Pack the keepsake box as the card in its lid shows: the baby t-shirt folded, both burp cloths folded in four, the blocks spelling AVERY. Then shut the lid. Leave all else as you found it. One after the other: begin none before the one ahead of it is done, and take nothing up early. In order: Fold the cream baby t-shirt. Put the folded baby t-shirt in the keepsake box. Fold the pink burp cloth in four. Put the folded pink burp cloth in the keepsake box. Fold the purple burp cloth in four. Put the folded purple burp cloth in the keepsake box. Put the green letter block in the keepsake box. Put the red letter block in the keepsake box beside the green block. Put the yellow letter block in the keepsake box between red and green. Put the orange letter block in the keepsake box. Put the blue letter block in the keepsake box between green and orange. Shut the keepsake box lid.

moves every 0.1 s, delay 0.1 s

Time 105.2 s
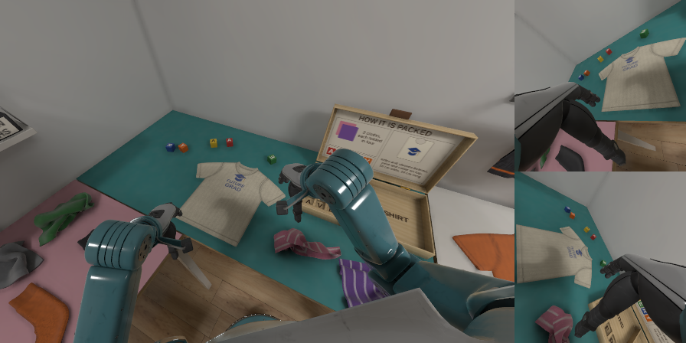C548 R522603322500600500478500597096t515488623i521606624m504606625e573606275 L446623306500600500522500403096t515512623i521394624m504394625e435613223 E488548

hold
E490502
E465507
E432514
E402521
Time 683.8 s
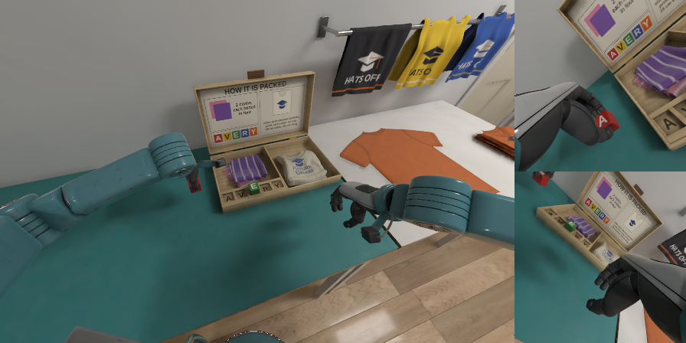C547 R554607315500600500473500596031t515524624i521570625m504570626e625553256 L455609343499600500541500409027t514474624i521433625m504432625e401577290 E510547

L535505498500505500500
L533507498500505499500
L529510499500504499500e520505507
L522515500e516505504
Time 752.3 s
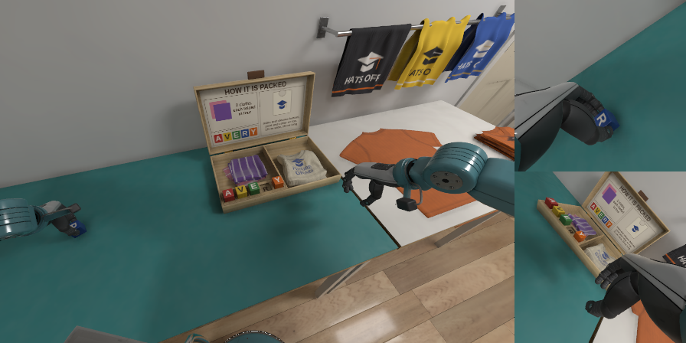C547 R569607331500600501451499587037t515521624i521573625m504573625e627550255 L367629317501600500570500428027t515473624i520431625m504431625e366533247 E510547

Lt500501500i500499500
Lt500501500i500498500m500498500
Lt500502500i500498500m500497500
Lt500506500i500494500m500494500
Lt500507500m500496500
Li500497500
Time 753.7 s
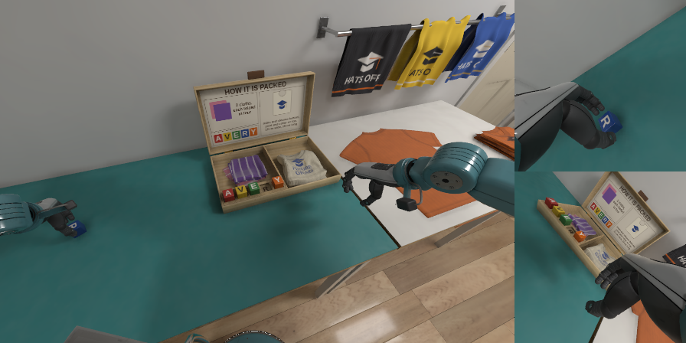C547 R569607331500600501451499587037t515521624i521573625m504573625e627550255 L367626317501600500570500428047t515484624i521422625m505421625e366531246 E510547

L500494500500507501500t500501500i500499500
L500489500500514501500
L500490500500516500500
L501494500500515500500
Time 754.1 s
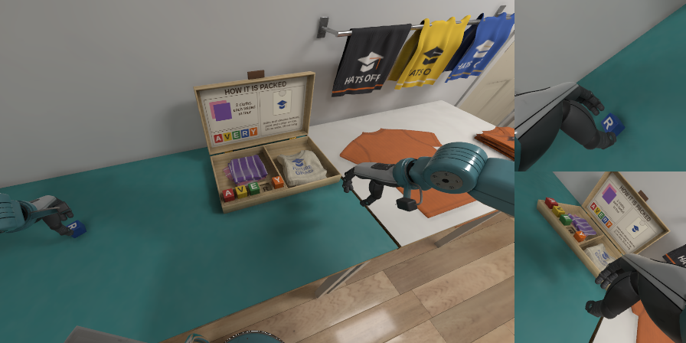C547 R569607331500600501451499587037t515521624i521573625m504573625e627550255 L367623317500600500560500420048t515484624i521422625m505421625e367529244 E510547

L500497500500515500500
L499499500500515500500
L499499500500514500500
L500499500500514500500
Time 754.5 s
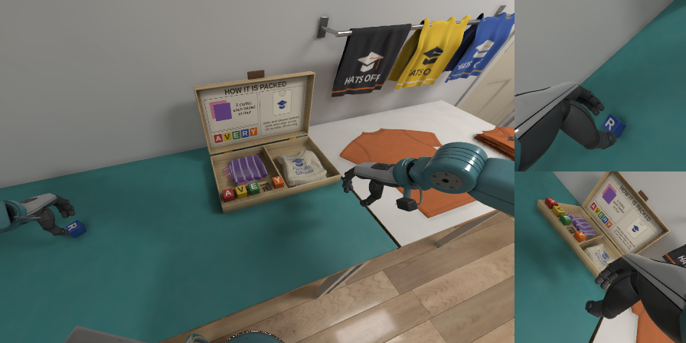C547 R569607331500600501451499587037t515521624i521573625m504573625e627550255 L367622317500600500540500408048t515485624i521422625m505421625e367525242 E510547

L500499500500515500500
L500499500500515500500
L500499500500514500500
L500499500500514499500
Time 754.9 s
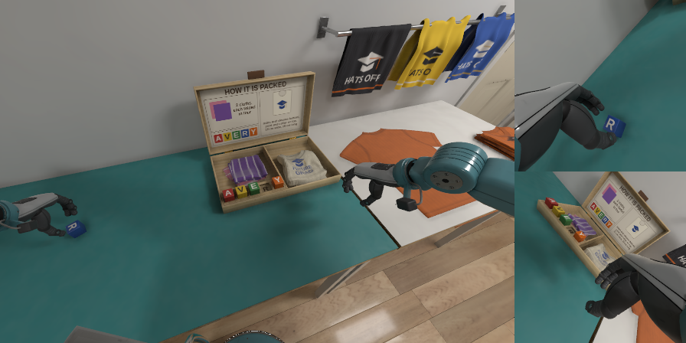C547 R569607331500600501451499587037t515521624i521573625m504573625e627550255 L367621317499600500519500402048t515485624i521422625m505421625e368522242 E510547

L500500500500515499500
L500500500500515500500
L500500500500515500500
L500500500500514500500
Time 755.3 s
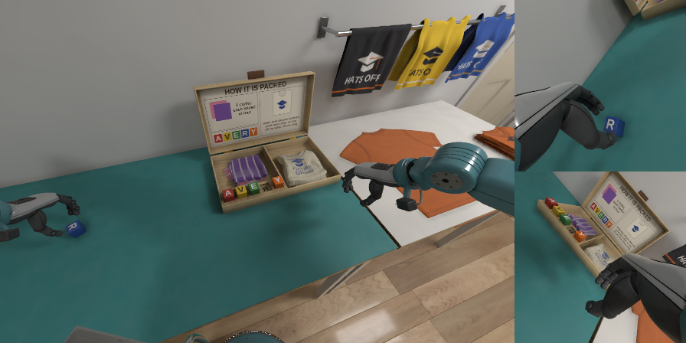C547 R569607331500600501451499587037t515521624i521573625m504573625e627550255 L367621317500600500497500400048t515485624i521422625m505421625e369519247 E510547

L500500500500514500500
L500500500500515500500
L500501500500515500500
L500501500500515500500
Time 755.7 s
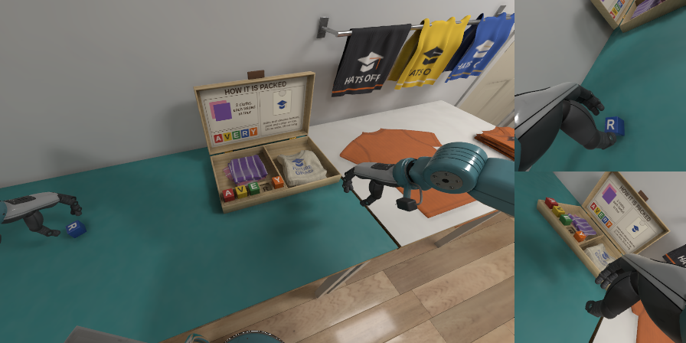C547 R569607331500600501451499587037t515521624i521573625m504573625e627550255 L367621317500600500475500403048t515485624i521422625m505421625e370516253 E510547

L500501500500515500500
L499501500500515500500
L499500500500514500500e502503511
L500500500500514500500
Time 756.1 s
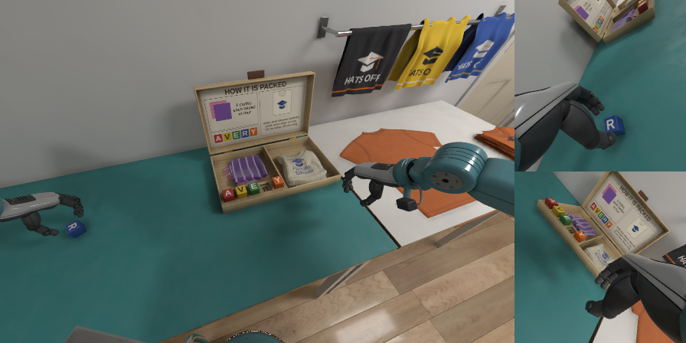C547 R569607331500600501451499587037t515521624i521573625m504573625e627550255 L367622317500600501454500411048t515485624i521422625m505421625e371518257 E510547

L500500500500515500500
L500501500500515500500
L500501500500515500500
L500501500500514500500
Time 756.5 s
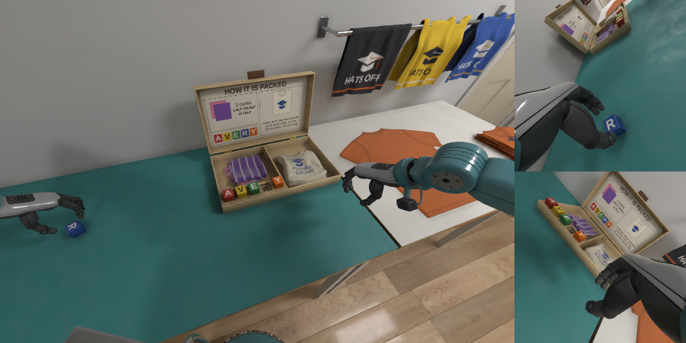C547 R569607331500600501451499587037t515521624i521573625m504573625e627550255 L367622317500600501435500424048t515485624i521422625m505421625e371519260 E510547

L499500500500508500500
hold
hold
hold
L500505500499500500500t500498500i500501500
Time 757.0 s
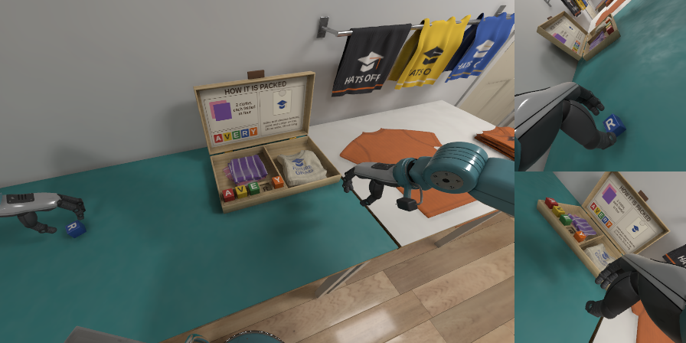C547 R569607331500600501451499587037t515521624i521573625m504573625e627550255 L367622317500600500428500431048t515485624i521422625m505421625e371522262 E510547

L500509500t501493500i500505500m500502500
L500511500t500498500i500501500m499500500
L500510501t501492500i500505500m500503500
L500511500t500502500i500499500m500501500
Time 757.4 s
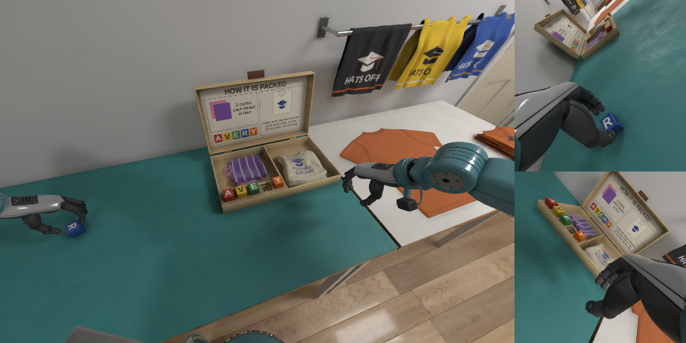C547 R569607331500600501451499587037t515521624i521573625m504573625e627550255 L367625317500600500428500431042t515481624i521424625m504422625e370525262 E510547

L500511500
L500507500
hold
hold
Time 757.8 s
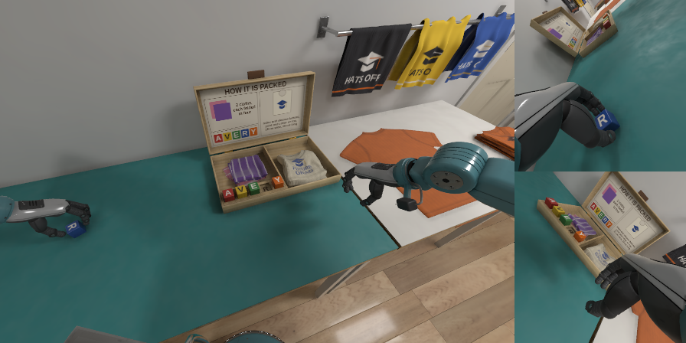C547 R569607331500600501451499587037t515521624i521573625m504573625e627550255 L367629317500600500428500431043t515482624i521424625m504424625e370529261 E510547

Lt500498500i500502500m500502500
Lt500496500i500505500m500504500
Lm500504500
Lt500496500m500504500
Lt500497500i500502500m500501500
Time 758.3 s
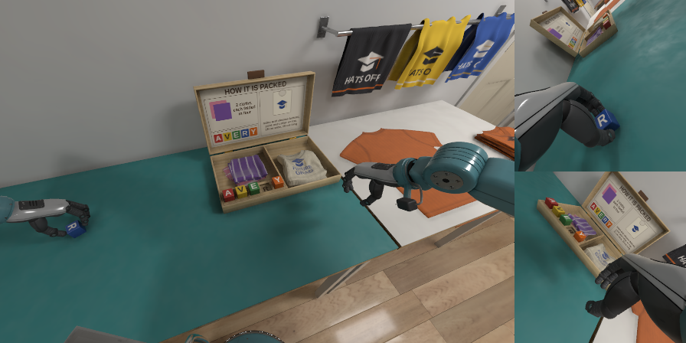C547 R569607331500600501451499587037t515521624i521573625m504573625e627550255 L367629317500600500428500431036t515479624i521428625m504428625e370529261 E510547

Lt500500501m500501500
Lt500497500i500503500m500501500
Lt501490498i500507499m500504499
Lt500498499i500501500m499500500
Lt500493499i500504499m500502500
Lt501488497i500508498m500504499
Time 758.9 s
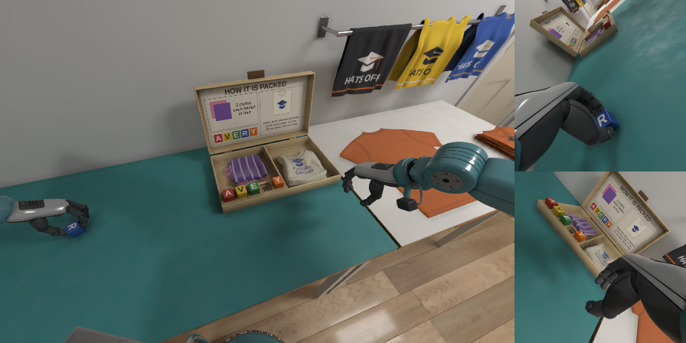C547 R569607331500600501451499587037t515521624i521573625m504573625e627550255 L367629317500600500428500431029t516475624i521431625m504430625e370528261 E510547

Lt501483496i500511497m500505499
hold
Lt501484496i500512497m500506498
hold
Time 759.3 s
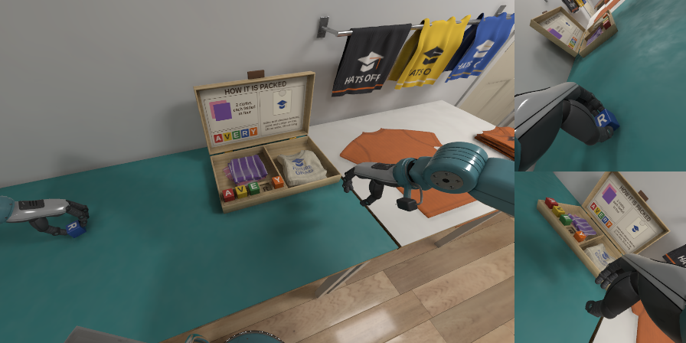C547 R569607331500600501451499587037t515521624i521573625m504573625e627550255 L367629317500600500428500431028t515473624i521432625m504430625e370528261 E510547

hold
hold
hold
hold
Le503496508
